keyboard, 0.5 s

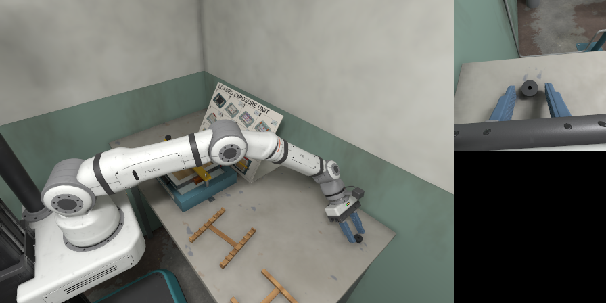R 408 713 482, 43 71 -56, -79 0 -61, 44. Base. Camera 735, -1 61 79, 100 1 0

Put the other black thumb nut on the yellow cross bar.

> f3 s1 x40
